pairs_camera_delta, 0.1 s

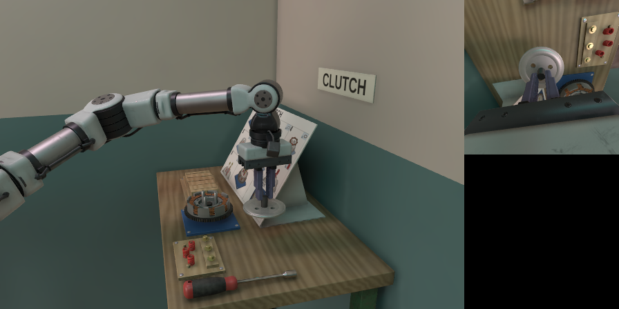R 74 90 800, 1 95 31, -95 11 -31, 15. Base. Camera 464, -2 -95 -31

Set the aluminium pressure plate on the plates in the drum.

position x=-49 y=-25 z=+30 rotation rx=-0.9 ry=-16.8 rz=-5.0 grip=-15 | base forward=+0 left=+0 turn_left=+0.0
